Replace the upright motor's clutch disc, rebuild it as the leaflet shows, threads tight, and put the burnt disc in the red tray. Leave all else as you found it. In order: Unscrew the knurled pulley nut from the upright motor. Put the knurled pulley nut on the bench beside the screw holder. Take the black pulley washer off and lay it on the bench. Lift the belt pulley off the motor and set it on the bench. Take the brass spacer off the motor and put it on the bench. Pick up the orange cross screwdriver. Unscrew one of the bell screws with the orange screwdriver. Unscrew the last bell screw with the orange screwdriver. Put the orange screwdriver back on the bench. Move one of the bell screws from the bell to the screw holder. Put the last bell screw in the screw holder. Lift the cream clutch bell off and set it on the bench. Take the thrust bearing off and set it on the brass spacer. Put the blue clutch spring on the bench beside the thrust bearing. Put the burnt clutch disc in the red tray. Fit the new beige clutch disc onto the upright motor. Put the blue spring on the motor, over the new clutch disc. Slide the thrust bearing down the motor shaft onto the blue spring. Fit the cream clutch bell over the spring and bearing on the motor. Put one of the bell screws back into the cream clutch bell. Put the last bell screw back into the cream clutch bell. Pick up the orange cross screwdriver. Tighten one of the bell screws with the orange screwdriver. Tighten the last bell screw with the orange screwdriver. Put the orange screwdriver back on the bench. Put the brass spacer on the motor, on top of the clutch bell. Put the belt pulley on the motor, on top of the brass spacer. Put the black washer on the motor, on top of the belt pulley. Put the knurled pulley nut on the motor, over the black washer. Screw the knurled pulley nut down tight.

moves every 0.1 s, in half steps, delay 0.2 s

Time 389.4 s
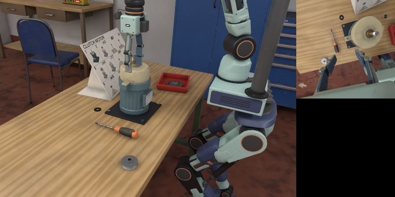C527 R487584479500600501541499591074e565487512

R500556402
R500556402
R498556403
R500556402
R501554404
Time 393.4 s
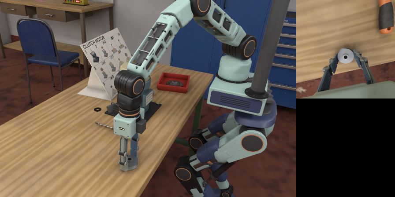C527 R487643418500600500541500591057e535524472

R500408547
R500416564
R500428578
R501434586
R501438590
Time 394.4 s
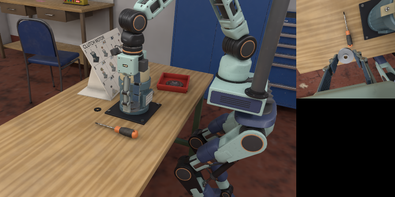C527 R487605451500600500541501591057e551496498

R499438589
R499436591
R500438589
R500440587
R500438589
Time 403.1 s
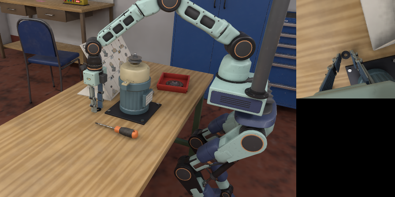C527 R444645507500600500541500591034e518528517

hold
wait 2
R500488500
R500470500
R500438500
R500414500
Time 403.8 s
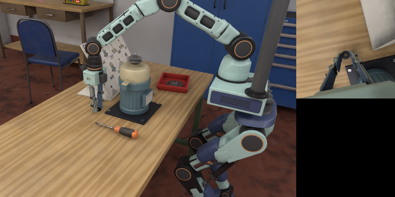C527 R444644507500600500541500591033e518528517

R500400500
R501398502
R507396501
R514396502
R525398501
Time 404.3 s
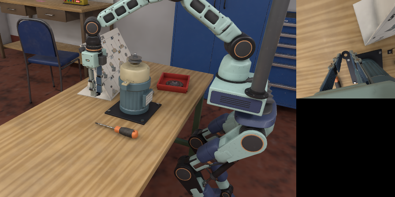C527 R444621508500600500541500591033e525517517

R536404501
R547410502
R555412504
R565420506
R573426505
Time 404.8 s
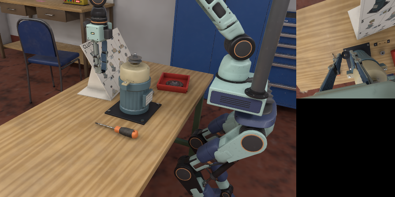C527 R452594508499600500541500591033e537503518

R579432507
R581434508
R579438507
R576446506
R560476505
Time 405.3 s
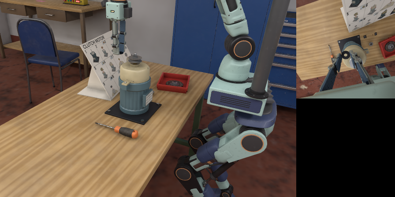C527 R472574510499600500541501591033e559489519

R544508503
R521528503
R507532501
R500522500
R500506500
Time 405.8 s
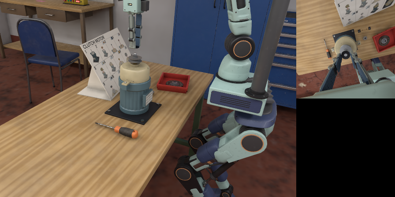C527 R487570511500600500541500591033e572484519

hold
hold
R498510501
R498520501
R500522500
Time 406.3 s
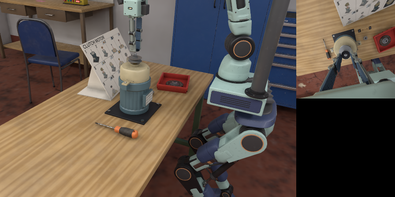C527 R487573511500600500541500591033e572484519

R500520500
R500518500
R500516500
R500510500
hold
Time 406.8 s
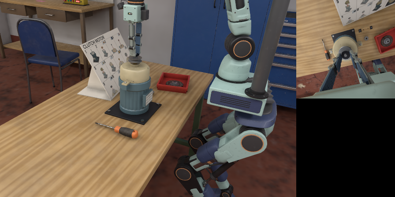C527 R487578511500600500541500591033e570485519

hold
R500504500500500500516
hold
hold
hold
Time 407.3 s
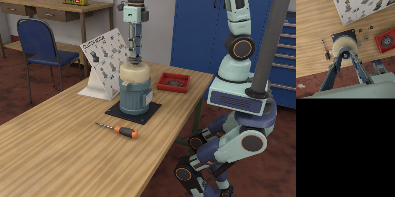C527 R487579511500600500541500591035e570485519

hold
hold
R500490500
R500474500
R503456505
R508442516
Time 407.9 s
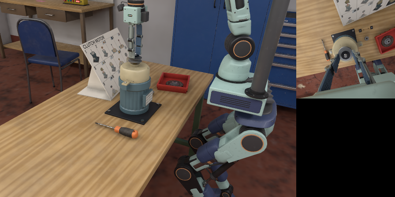C527 R487579511500600500541500591049e570485519

R518458538500500500503
R530496563
R540530578
R545544589
R545552589
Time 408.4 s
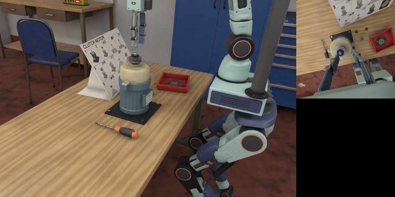C527 R490570519500600500541500591052e577483520

R543562586
R539572577
R534582566
R527592551
R521602539
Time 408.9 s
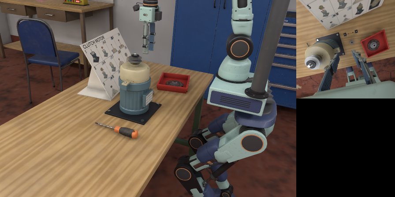C527 R502585543500600499541501591052e580482523

R511608523
R506612513
R502610504
R500606500
R499592498
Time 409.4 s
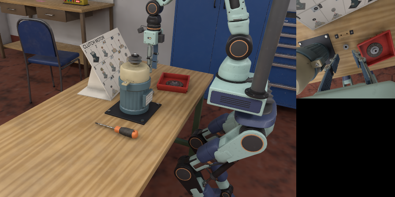C527 R506614552501600499541500591052e568486529

R500566500
R502536499
hold
hold
hold
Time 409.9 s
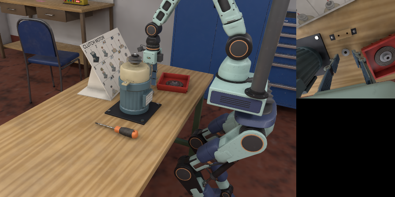C527 R506635552500600500541500591052e554493534

hold
R498512501
R498526501
R500538500
R502540499
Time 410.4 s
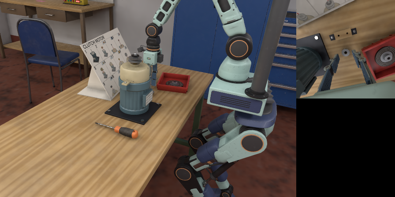C527 R506636552500600500541500591052e553494534

R500530500
R498514501
R500504500
hold
R500500500500500500460
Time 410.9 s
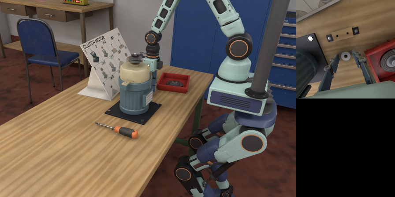C527 R506644552500600500541500591052e547498536

R500500500500500500460
R500500500500500500460
R500500500500500500460
R500500500500500500465
hold
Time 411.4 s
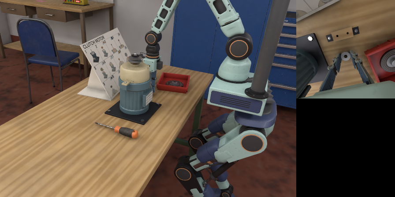C527 R506644552500600500541500591034e547498536

hold
hold
R500484500
R500466500
R500436500
R500414500
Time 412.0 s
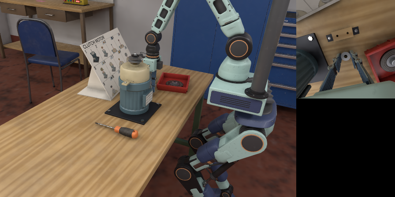C527 R506643552500600500541500591034e548497536

R500398500
R499398498500500500500
R496396491
R492398484
R485400474499502498500
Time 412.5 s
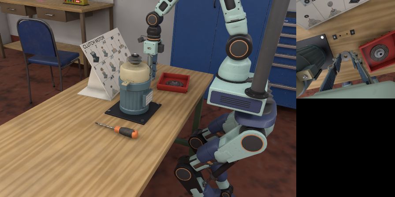C527 R506620552499600500541500591034e564488530

R481404465
R476410454500502500500
R472416447500502500500
R468422438500502500500
R464430431499502498500
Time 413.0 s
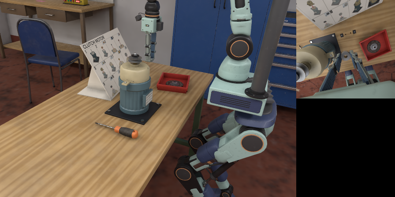C527 R503593544500600500542500591034e578483524

R463436427499504498500
R462438425498504501500
R465442426
R464448429498502501500
R470476441500504500500
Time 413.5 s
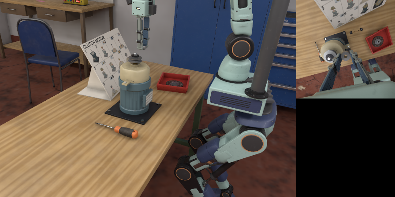C527 R493573525500600500545499589034e578483521

R478508459
R490528478
R497532493
R500520500
hold
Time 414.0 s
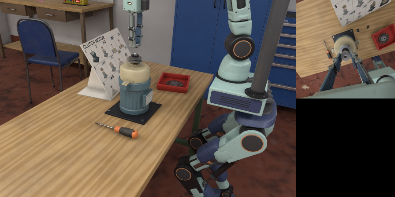C527 R487570511500600501547499588034e573484519

hold
R500506500
R498514501
R498518501
R501514502
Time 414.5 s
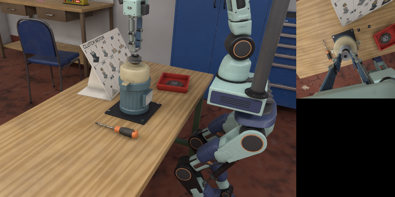C527 R487573511500600500547500588034e572484519

hold
R500502500
hold
hold
R500502500500542500500
R500500500500584500500
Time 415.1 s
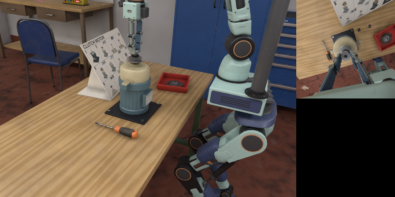C527 R487576511500600500547500588034e571484519

R500500500500600500500
R500500500500602500500
R500500500500604500500
R500500500500604500500
R500500500500604500500
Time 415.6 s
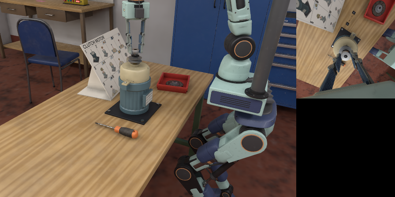C527 R487576511500600500596500529034e571484518

R500500500500602500500
R500500500500604500500
R500500500500604500500
R500500500502602499500
R500500500502594499500
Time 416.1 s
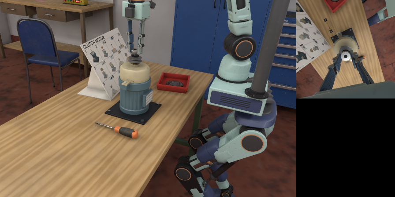C527 R487576511500600500577500437034e572484517

R500500500500558500500
R500500500500522500500
hold
hold
R500500500500500500512
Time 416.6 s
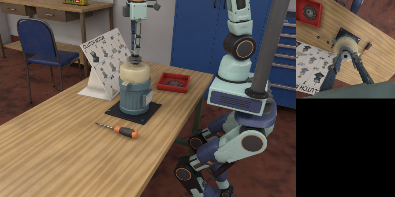C527 R487576511500600500533500405034e572484516

hold
hold
hold
R500500500500492500500
R500500500500452500500
R500500500500408500500
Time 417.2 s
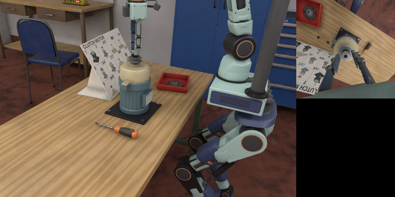C527 R487576511500600500533500405046e572484516

R500500500500388500500
R500500500500382500500
R500500500500382500500
R500500500500382500500
R500500500500382500500
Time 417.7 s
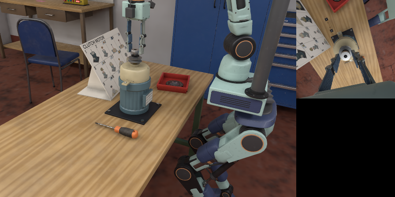C527 R487576511500600500591500457046e572484517

R500500500500382500500
R500500500500384500500
R500500500500382500500
R500500500500382500500
R500500500500382500500
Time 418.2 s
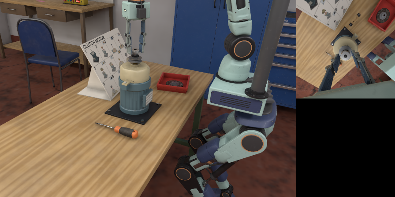C527 R487576511500600500579500562046e572484518

R500500500500382500500
R500500500499382498500
R500500500500382500500
R500500500500380500500
R500500500500382500500
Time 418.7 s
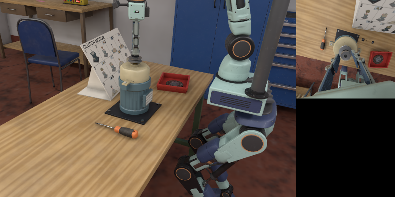C527 R487576511500600500480500598046e571484520

R498500501500382500500
R500500500500382500500
R500500500500384500500
R500500500500382500500
R500500500500382500500
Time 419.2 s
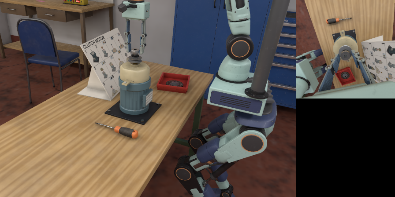C527 R487576511500600500403500525046e571484522

R500500500500380500500
R500500500498384501500
R500500500498384501500
R500500500500392500460
R500500500500430500460
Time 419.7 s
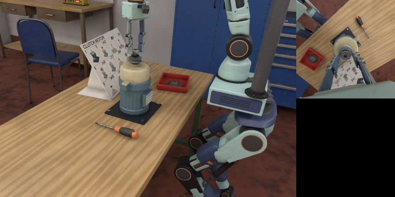C527 R487576511500600500435500424046e571485524

R500500500500476500460
R500500500500496500465
hold
hold
R500500500500510500500
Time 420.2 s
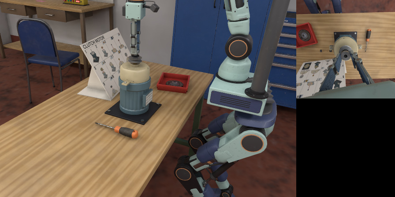C527 R487576511500600500482500402034e571485525

R500500500500550500500
R500500500500592500500
R500500500500612500500
R500500500500618500500
R500500500502618499500
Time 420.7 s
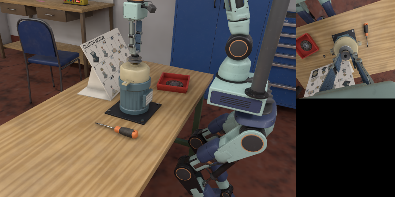C527 R487576511500600500449500414034e571485524

R500500500502618499500
R500500500500618500500
R500500500500618500500
R500500500500620500500
R500500500500618500500
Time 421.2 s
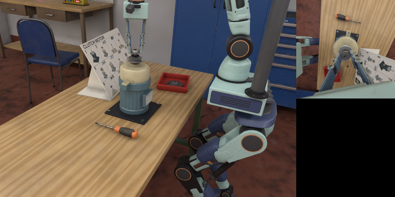C527 R487576511499600500400499508034e571484522

R500500500499616498500
R500500500499618498500
R500500500500618500500
R500500500499618498500
R500500500499618498500
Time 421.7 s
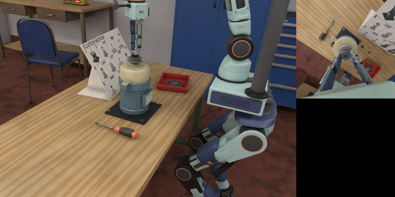C527 R487576511499600500463500593034e572484520

R500500500500618500500
R500500500500618500500
R500500500500618500500
R500500500500620500500
R500500500500620500500
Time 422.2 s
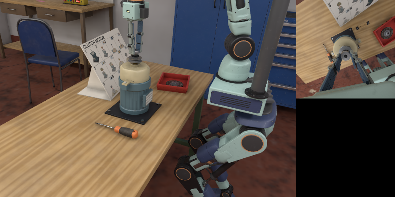C527 R487576511500600500566500575034e571484519

R500500500500618500500
R500500500500618500500
R500500500500620500500
R500500500500618500500
R500500500500618500500
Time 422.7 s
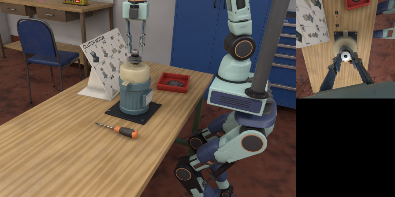C527 R487576511500600500596500473034e572484517

R500500500500606500500
R500500500500566500500
R500500500500524500500
hold
hold
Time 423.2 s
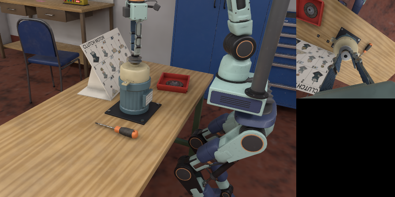C527 R487576511499600500535500406034e572484516

R500500500500500500512
hold
hold
hold
R500500500500492500500
